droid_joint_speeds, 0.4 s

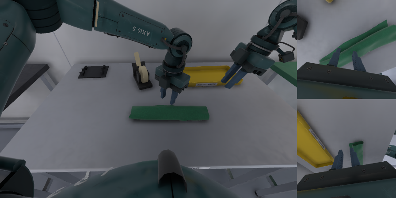R joints 103 50 -93 89 -69 89 -58, 494 -225 125, -3 26 -96, -99 -15 -1, 22. L joints 118 4 -120 86 -58 68 30, 449 -18 61, 0 1 -100, -62 -79 0, 37. Torso joints 261. Base. Head 8 45. Camera 110 11 391, 70 10 -71, 14 -99 0

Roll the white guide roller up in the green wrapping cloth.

[0.00, 0.00, 0.00, 0.00, 0.00, 0.00, 0.00, 0.80, -0.01, 0.03, 0.08, 0.12, -0.07, 0.02, -0.65, 0.35, -0.002, 0.000, 0.000, 0.000, 0.00, 0.00]
